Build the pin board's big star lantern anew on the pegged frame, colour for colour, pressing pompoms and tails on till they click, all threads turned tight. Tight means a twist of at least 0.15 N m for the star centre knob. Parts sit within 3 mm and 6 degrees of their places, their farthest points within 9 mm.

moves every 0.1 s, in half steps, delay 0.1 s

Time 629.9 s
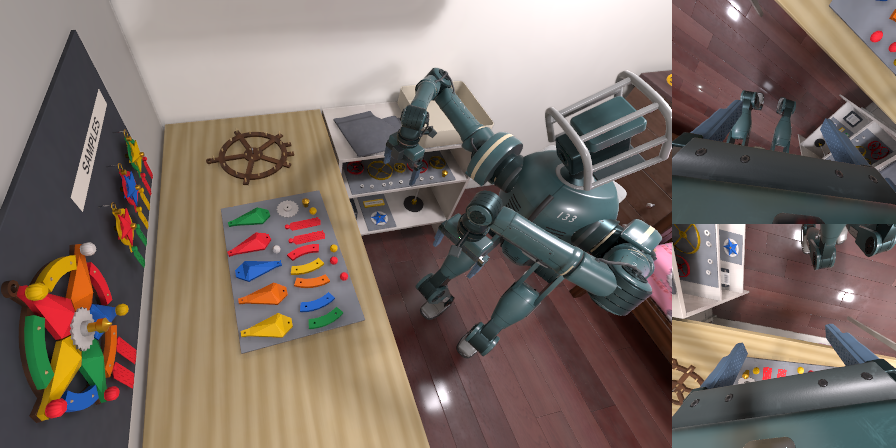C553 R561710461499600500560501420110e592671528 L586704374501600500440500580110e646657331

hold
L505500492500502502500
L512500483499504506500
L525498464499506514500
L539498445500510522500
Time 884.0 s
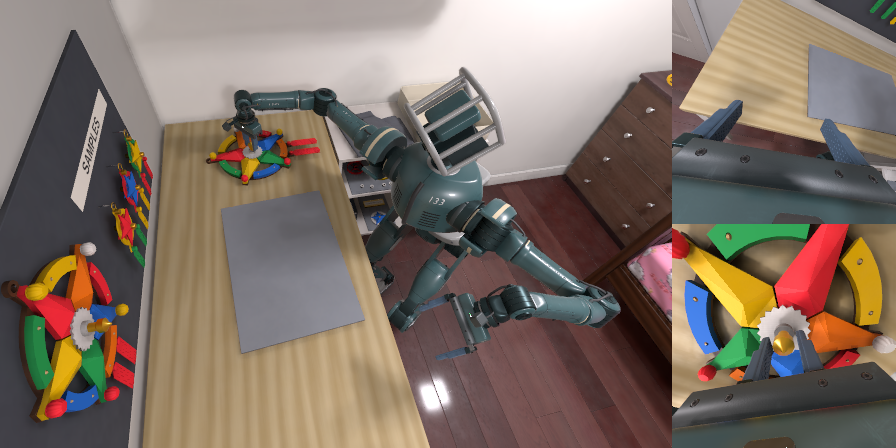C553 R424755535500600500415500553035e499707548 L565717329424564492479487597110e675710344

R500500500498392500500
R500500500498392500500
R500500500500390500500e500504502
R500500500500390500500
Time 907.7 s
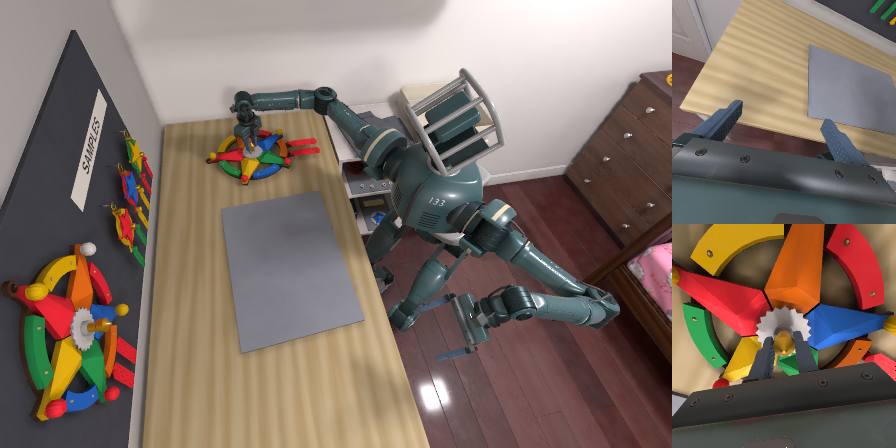C553 R425756535500600500562500578027e499706548 L565717329424564492479487597110e675711344

R500510500502618500500
R500510500502614500500
R500510500500594500500
R500510500500574500500
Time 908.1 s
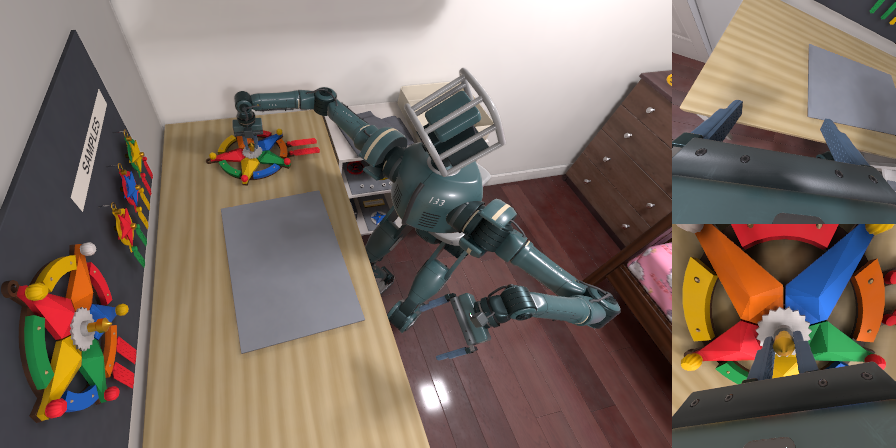C553 R425756535500600500600500508027e499706548 L565717329424564492479487597110e675710344

R500510500500566500500
R500512500500566500500
R500512500500568500500
R500512500502568500500
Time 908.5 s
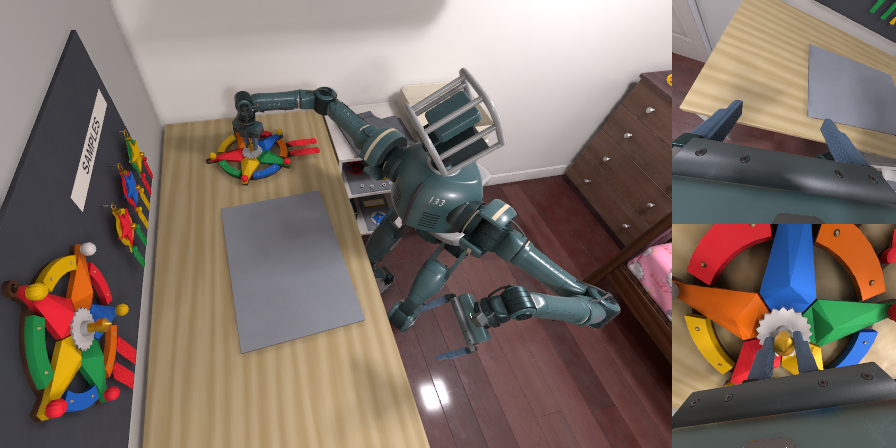C553 R425756535500600500591500458027e499706548 L565717329424564492479487597110e675710344

R500512500502570500500
R500512500500564500500
R500512500500542498500
hold
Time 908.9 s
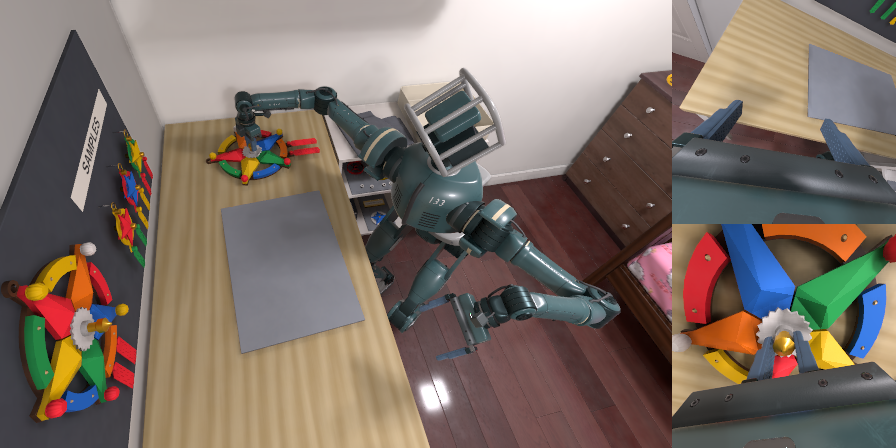C553 R425756535500600500562500422027e499705548 L565717329424564492479487597110e675710344

hold
hold
R500506500500500500511
R500504500
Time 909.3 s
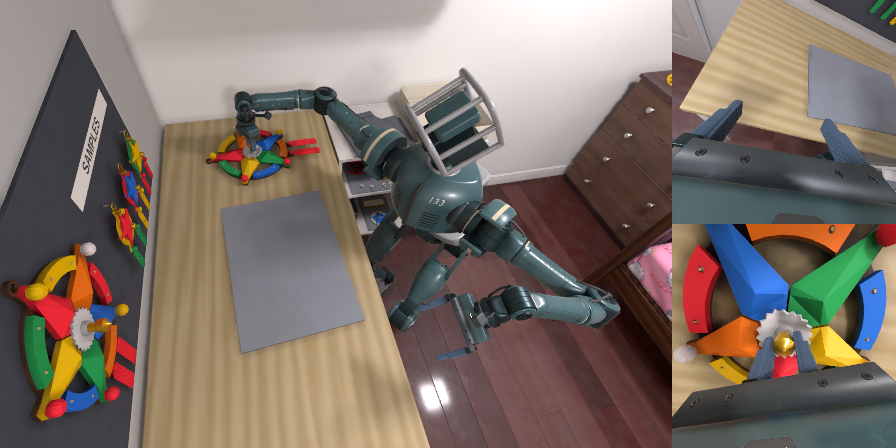C553 R425756535500600500556500417027e499705548 L565717329424564492479487597110e675710344

R500500500
R500492500
R500486500
R498478498
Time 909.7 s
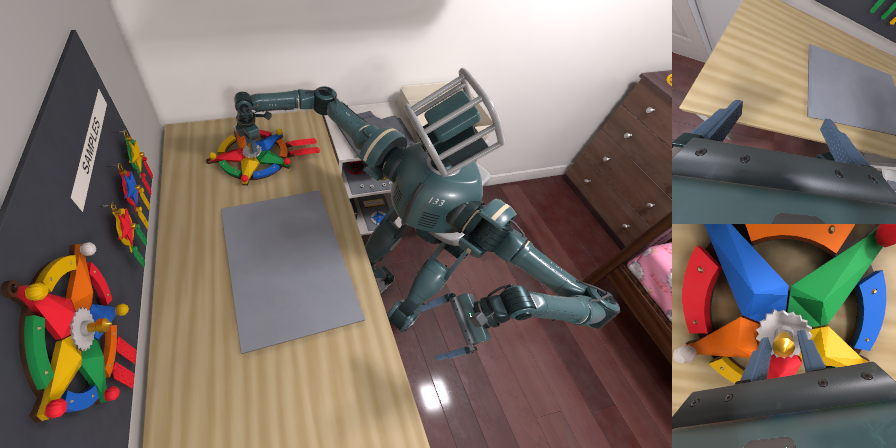C553 R425756535500600500556500417038e499705548 L565717329424564492479487597110e675710344

R500456498
R502436496
R513418493e492508497
R523410488500498498540
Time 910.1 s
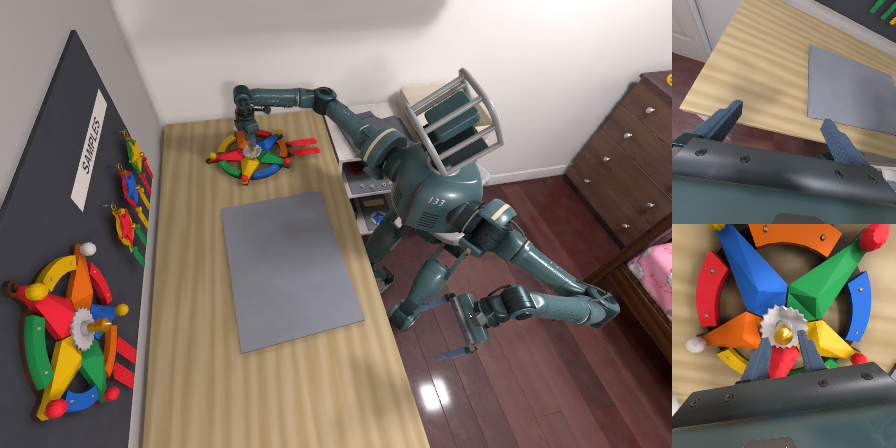C553 R425748535500600500556500417038e498705548 L565717329424564492479487597110e675710344

R531422487500500500540
R535440485500500500540
R537450485498500500532e513484509
R538448483e521466512
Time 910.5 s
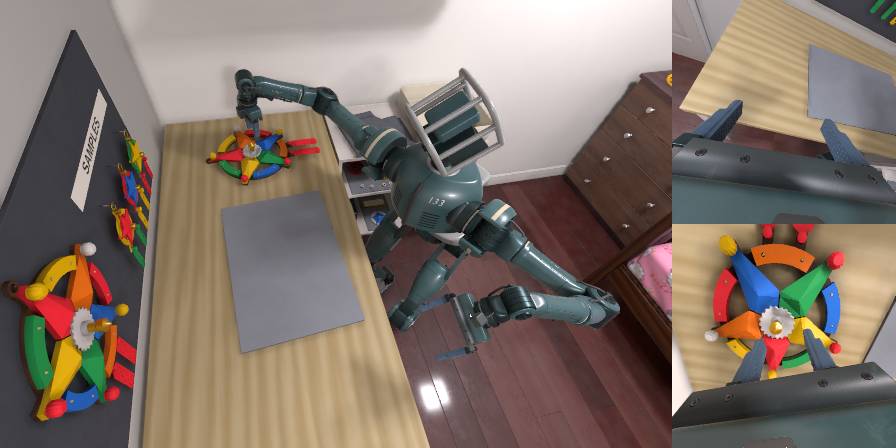C553 R431731533500600500556500417057e499706548 L565717329424564492479487597110e675710344

R542446482e531452515
R536454483e525456510
R525468488e518470506
R513484493e510484503
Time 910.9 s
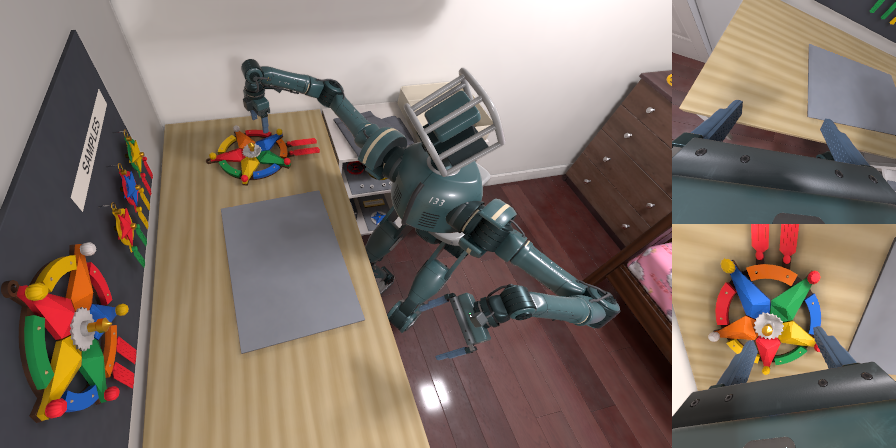C553 R439721529500600500556500417080e504698551 L565717329424564492479487597110e675710344

hold
hold
hold
hold
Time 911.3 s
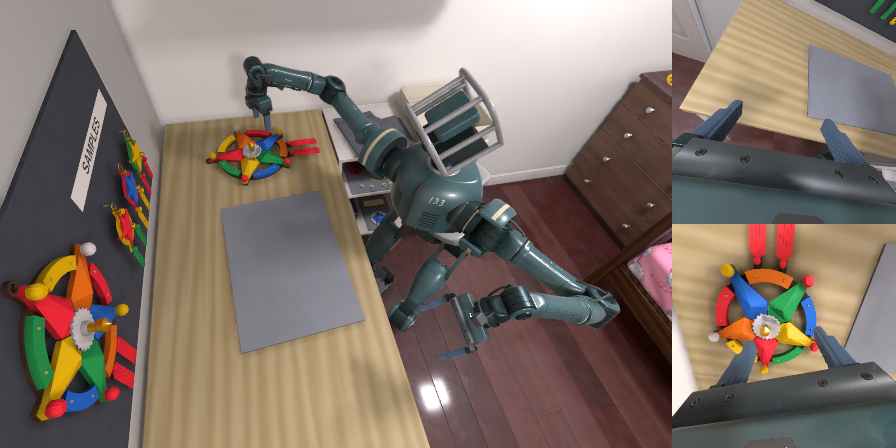C553 R441719528500600500556500417080e505696551 L565717329424564492479487597110e675710344

hold
hold
hold
hold
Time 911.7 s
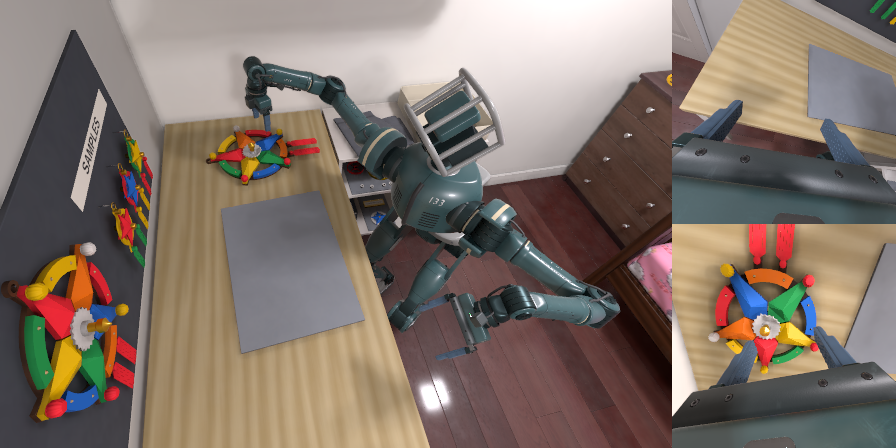C553 R441719529500600499556499417080e505696551 L565717329424564492479487597110e675710344

hold
hold
hold
hold
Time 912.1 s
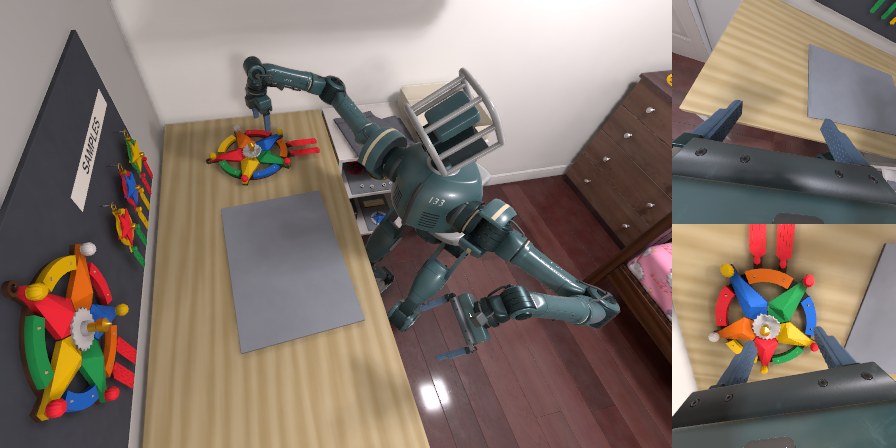C553 R441719529500600499556499417080e505696551 L565717329424564492479487597110e675710344

done
